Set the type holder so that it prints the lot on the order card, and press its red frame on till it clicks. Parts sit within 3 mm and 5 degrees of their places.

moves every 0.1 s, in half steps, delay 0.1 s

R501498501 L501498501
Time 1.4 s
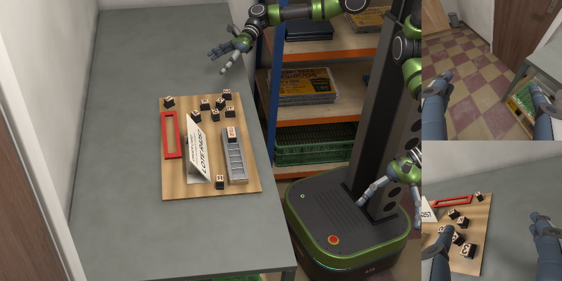C543 R501752629422555471476517596126t500425646i512574647m488574647e622698650 L609752451457559432417504556126t500575645i512426647m488426647e646698563

B504502498
B516507494
B530514488
B542519484
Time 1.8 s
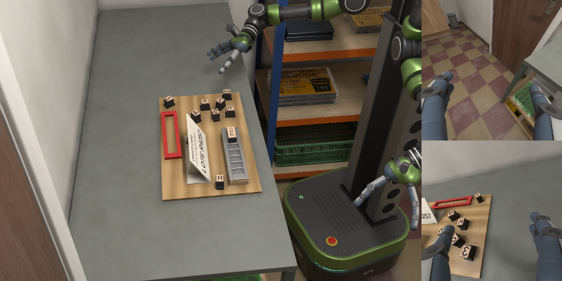C543 R499751629421554471477517596126t500425646i512574647m488574647e620698648 L606751450456558432418504557126t500575645i512426647m488426647e644698562

B547521482
B547521482
B540518485
B527512489
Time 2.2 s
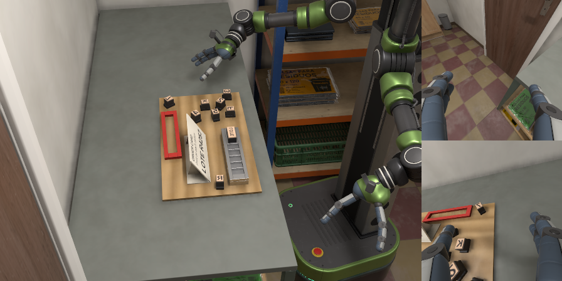C543 R483752619420555476482516597126t500425646i512574647m488574647e607698635 L580753435453559435421504561126t500575645i512426647m488426647e627698547

B511505495
hold
hold
hold
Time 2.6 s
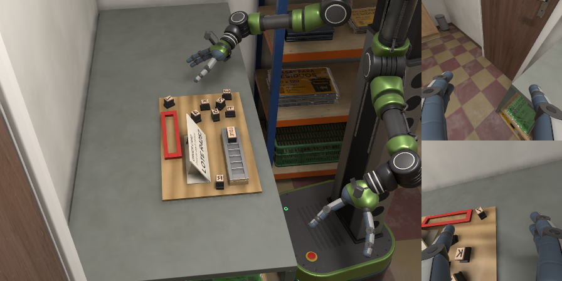C543 R481752619420555477483517597126t500425646i512574647m488574647e603698629 L575752433452559435422504562126t500575645i512426647m488426647e620698542

hold
hold
hold
hold
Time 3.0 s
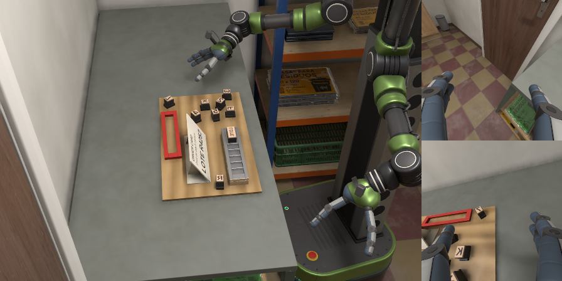C543 R481752618420555477483517597126t500425646i512574647m488574647e603698630 L575752433452559435422504562126t500575645i512426647m488426647e620698542

hold
hold
hold
hold
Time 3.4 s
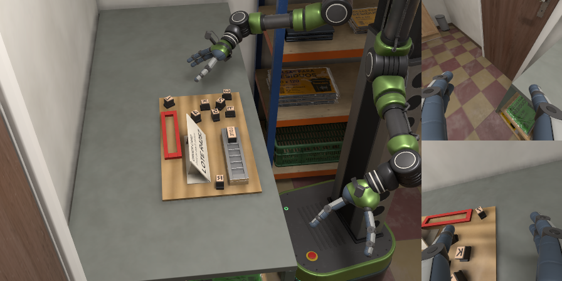C543 R481752619420555477483517597126t500425646i512574647m488574647e602698630 L575752433452559435422504562126t500575645i512426647m488426647e620698542

hold
hold
L476502524501506499500t500492500i500508500m500508500
L452504548501514499500t500488500i500512500m500512500
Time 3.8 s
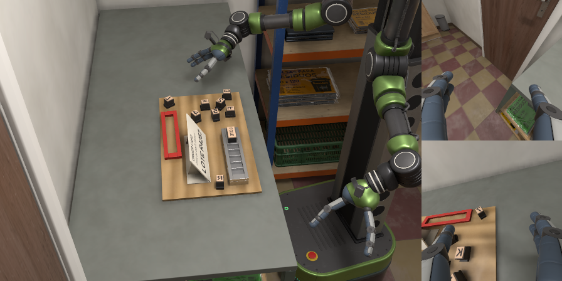C543 R480752618420555477483517597126t500425646i512574647m488574647e602698630 L575752433452559435422504562126t500575646i512426647m488426647e620698542

L427506574504522499500t500489500i500511500m500511500
L413506585504528499500t500489500i500511500m500511500
L404508591506532497500t500489500i500511500m500511500
L403508592507536496500t500489500i500511500m500511500
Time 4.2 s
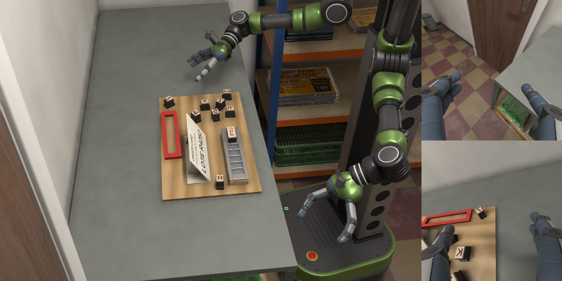C543 R481752619420555477483517597126t500425646i512574647m488574647e602698630 L563753444445561442429504571101t500560646i512442647m488442647e623698545

L403508592507540496500t500489500i500511500m500511500
L403508592507542496500t500489500i500511500m500511500
L403510592507544493500t500489500i500511500m500511500
L401510591507544493500t500489500i500511500m500511500
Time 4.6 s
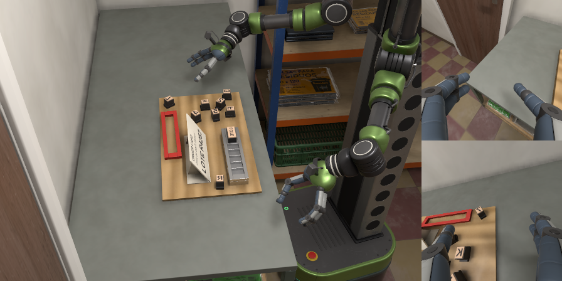C543 R480752618420555477483517597126t500425646i512574647m488574647e602698630 L546755459437564457446503584073t500546646i512455647m488455647e627698544

L401510591507544493500t500499500i500501500m500501500
L401510591506544494500t500487498i500511499m500511499
L401510591506544494500t500497500i500504500m500504500
L400512592504544493500t500496500i500505500m500505500
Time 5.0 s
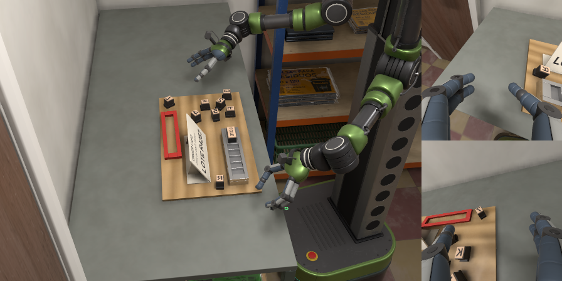C543 R481752618420555477483517597126t500425646i512574647m488574647e602698630 L530757474431568475468502595053t500535645i512465647m488465647e627699538

L400512592504540493500i500501500m500501500
L401514591504538493500
L408514587503532494500
L416514580503528494500
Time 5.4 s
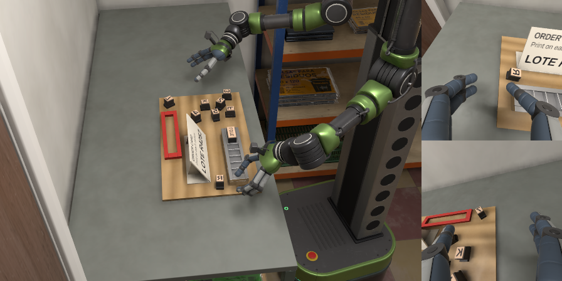C543 R480752618420555477483517597126t500425646i512574647m488574647e602698630 L514759489431572492489501599050t500534646i512467647m488467647e622699529

L432516565501520496500
L451516550501514499500
L473512530501508499500
L487506516
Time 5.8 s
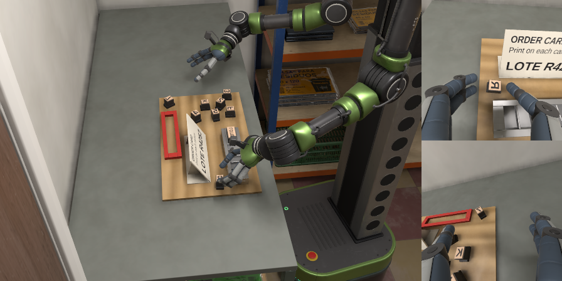C543 R480752618420555477483517597126t500425646i512574647m488574647e602698630 L503762499432573500500500600050t500534646i512467647m488467647e614699524

hold
hold
hold
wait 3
L503498500
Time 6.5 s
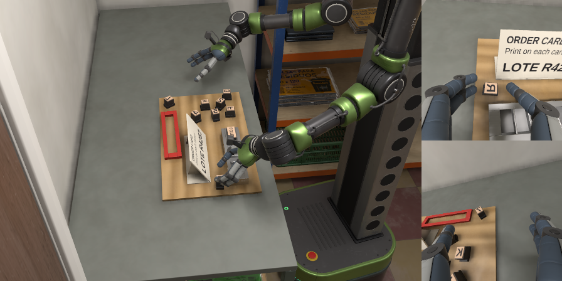C543 R480752618420555477483517597126t500425646i512574647m488574647e602698630 L502763501432573501501500600050t500534646i512467647m488467647e612699523

hold
L504496501
hold
L503498500
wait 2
L500518500500500489500t500495500i500505500m500505500
L499536499501498476500
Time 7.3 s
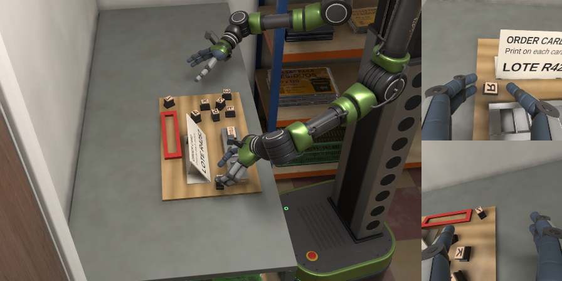C543 R480752618420555477483517597126t500425646i512574647m488574647e602698630 L502763500432573501501500600050t500534646i512467647m488467647e612699523

L497542500t500495500i500505500m500505500
L499536499501498484500t500495500i500505500m500505500
L500522500t500494500i500505500m500505500
Lt500495500i500505500m500505500
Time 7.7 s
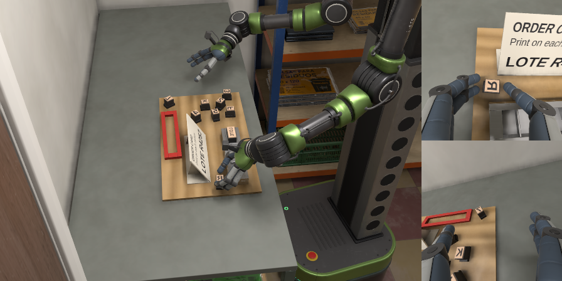C543 R480752618420555477483517597126t500425646i512574647m488574647e602698630 L502768500440580501500499600038t500528646i512473647m488473647e608699521

Lt500495500i500505500m500505500
Lt500495500i500505500m500505500
Lt500494500i500505500m500505500
Lt500499500i500505500m500501500
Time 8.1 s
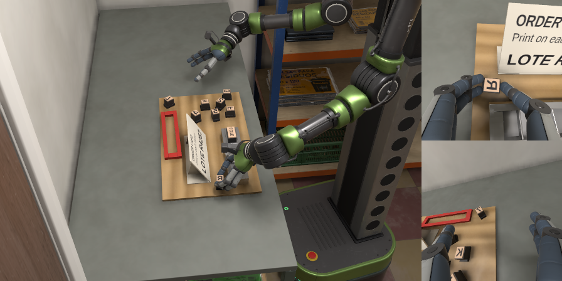C543 R481752618420555477483517597126t500425646i512574647m488574647e603698630 L502770500441581501500499600028t500523646i512478647m488478647e607698521

Lt500495498i500504499m500504499
Lt500487494i500509496m500510496
Lt500479491i500515494m500516494
Lt500479491i500516494m500517494
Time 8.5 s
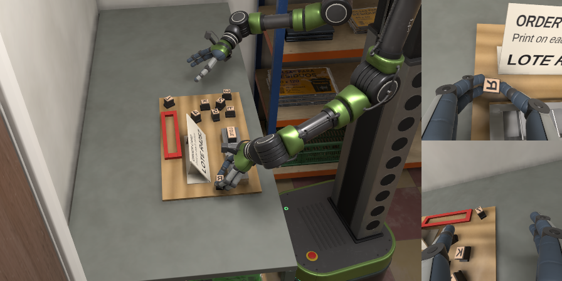C543 R480752618420555477483517597126t500425646i512574647m488574647e602698630 L502770500441581501500499600023t500520645i512480647m488480647e607698521

L503490500500498503500
L503474500499496504500t500481492i500517494
L506464506500490511500
L509464517500480520500
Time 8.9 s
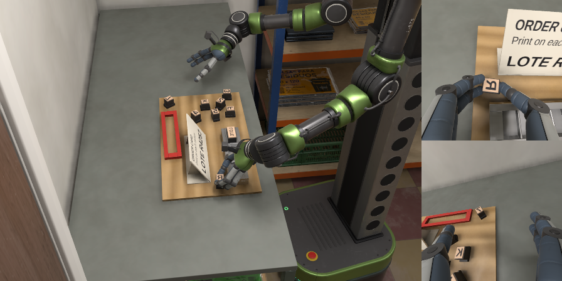C543 R480752618420555477483517597126t500425646i512574647m488574647e602698630 L502769500440580500499499600022t500519644i512480646m488480647e608699521

L511470528502470527500
L513474535504462530500
L514478537506458531500
L514482540507456530500
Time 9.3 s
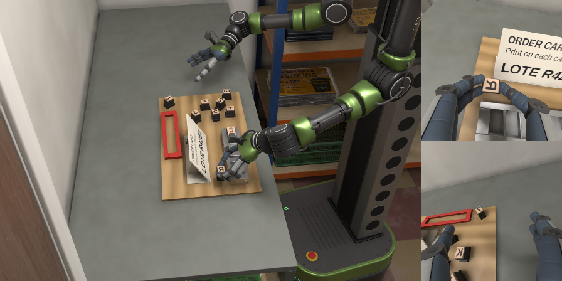C543 R481752618420555477483517597126t500425646i512574647m488574647e603698630 L502763503432573492486498599022t500519644i512480646m488480647e618699527

L514484540509456528500
L514486540509456525500
L516484541510454524500
L516486541510454521500
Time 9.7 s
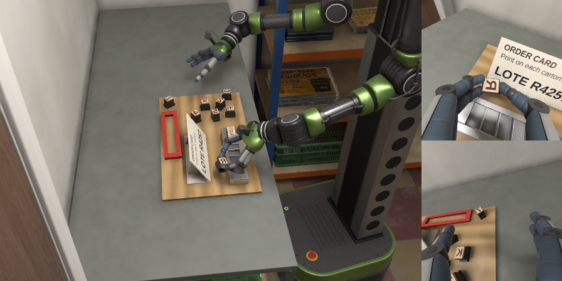C543 R480752619420555477483517597126t500425646i512574647m488574647e602698630 L504760510425561475461488591022t500519644i512480646m488480647e630699531

L517486542510452518500
L514484542510452516500
L514484542511450511500
L514486542513450507500
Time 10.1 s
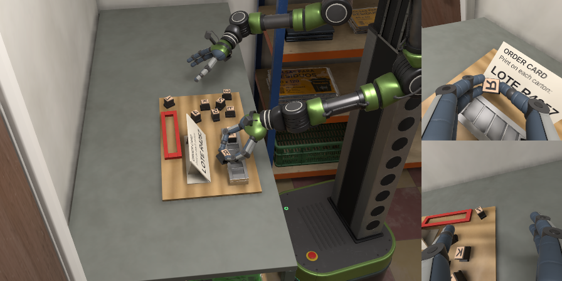C543 R481752619420555477483517597126t500425646i512574647m488574647e602698630 L506758517428556459440479577022t500519644i512480646m488480647e637698528

L513486541513448504500
L513484541511448500500
L511486540511450497500
L511488540513450493500
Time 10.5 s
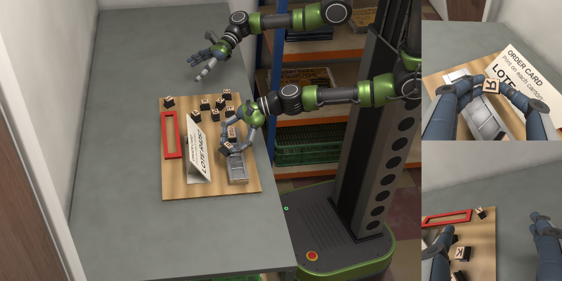C543 R480752619420555477483517597126t500425646i512574647m488574647e602698630 L508756523441558444421473555022t500519644i512480646m488480647e634698524

L510490538513450490500t500482493m500518493
L509488537513450487500
L510490535513450484500
L510490535510452482500
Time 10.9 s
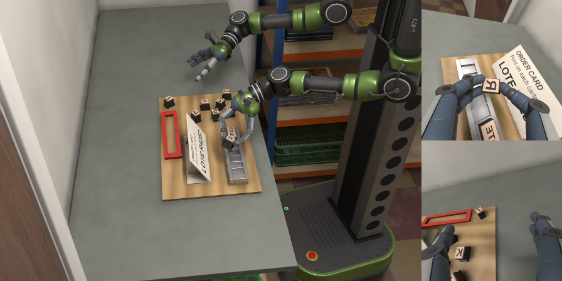C543 R480752619420555477483517597126t500425646i512574647m488574647e602698630 L510754529460565435408474530022t500519644i512480646m488480646e625699525

L510492535510454479500
L509492537508454477500
L507498535507458473500
L509504534504462473500
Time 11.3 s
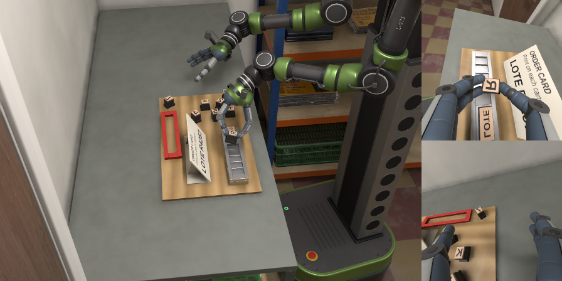C543 R480752619420555477483517597126t500425646i512574647m488574647e602698630 L511754534486571431401484504022t500519644i512480646m488480646e613699531

L507508527503472477500
hold
L504502507501492493500
hold
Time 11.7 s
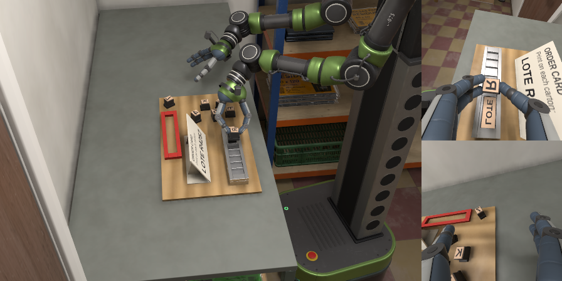C543 R480752619420555477483517597126t500425646i512574647m488574647e602698630 L513755538504573431401496489022t500519644i512480646m488480646e602697537

hold
hold
hold
hold
L501514499499498499500
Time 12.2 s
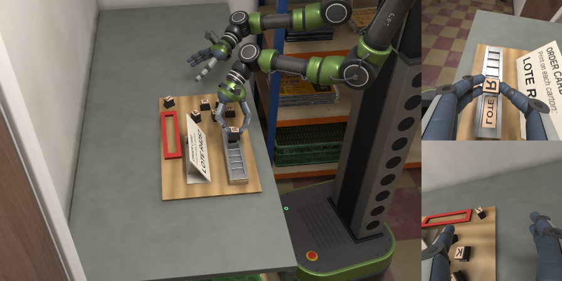C543 R480752619420555477483517597126t500425646i512574647m488574647e602698630 L513755539505573432401497489022t500519644i512480646m488480646e601697537

L500528497497496500500
L497538494
L496538493
L494530494
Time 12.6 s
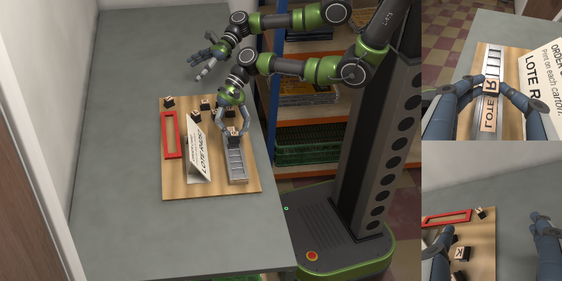C543 R480752619420555477483517597126t500425646i512574647m488574647e602698630 L512759538507572431401497487022t500519644i512480646m488480646e599697538

L497522497
L503512503501500499500
L507508510503500497500
L506504508508500494500
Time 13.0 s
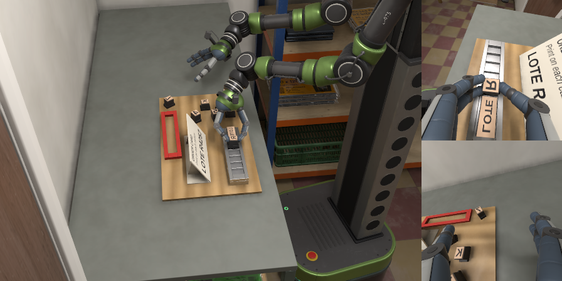C543 R480752619420555477483517597126t500425646i512574647m488574647e602698630 L512763538507572431401497487022t500519644i512480646m488480646e598696539

L503504503514500491500
L500504494517500491500
L499506493517500491500
L499508493
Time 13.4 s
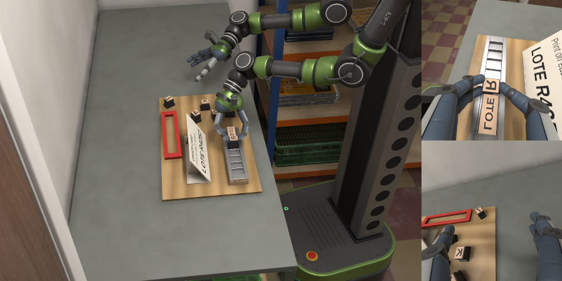C543 R480752619420555477483517597126t500425646i512574647m488574647e602698630 L512764538510576436401502487022t500519644i512480646m488480646e597696539

L499510493507500496500
hold
hold
hold
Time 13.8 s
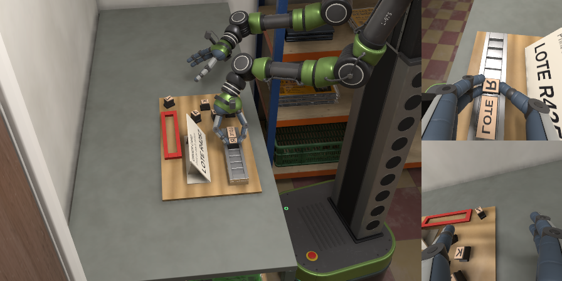C543 R480752619420555477483517597126t500425646i512574647m488574647e602698630 L512765538512578439401505487022t500519644i512480646m488480646e597696538

hold
Lt500487496i500513495m500514495
Lt500496499i500505499m500505499
Lt500501500i500499500m500499500
Lt500502500i500498500m500498500
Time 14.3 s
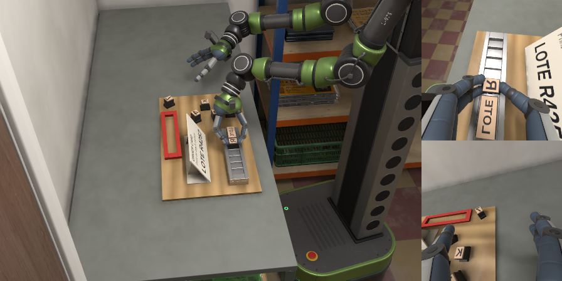C543 R480752619420555477483517597126t500425646i512574647m488574647e602698630 L512765538512578439401505487022t500519645i512481646m488480646e597696538

Lt500503500i500497500m500497500
Lt500503500i500496500m500496500
Lt500504500i500495500m500496500
Lt500504500
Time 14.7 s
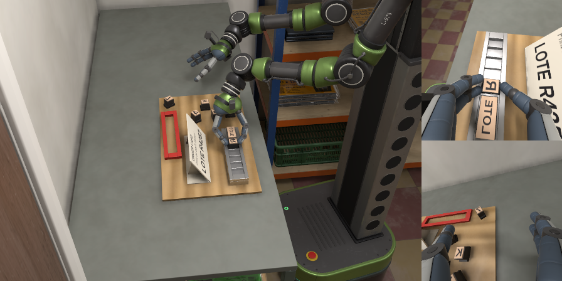C543 R480752619420555477483517597126t500425646i512574647m488574647e602698630 L511765537512578439401505487029t500523645i512477647m488476647e597696538

Li500498500
hold
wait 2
R479504482504488496500t500508500i500492500m500492500 L503480500t500507501i500493500m500494500
R456512465510476493500t500512500i500488500m500488500 L506460497
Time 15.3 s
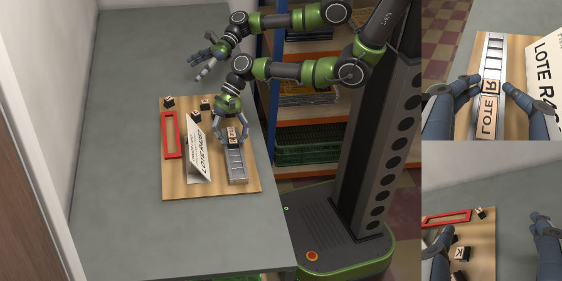C543 R480752619420555477483517597126t500425646i512574647m488574647e602698630 L511765538512578439401505487036t500527645i512474647m488473647e597696538

R438516452515466487500t500511500i500489500m500489500 L517434483500494500500t500506500
R435518449518460487500t500510499i500490499m500490499 L532418464500486500500
R436518451520458486500t500511500i500489500m500489500 L552410442500476500500
R439518451521458487500t500511500i500489500m500489500 L572410422500470500500
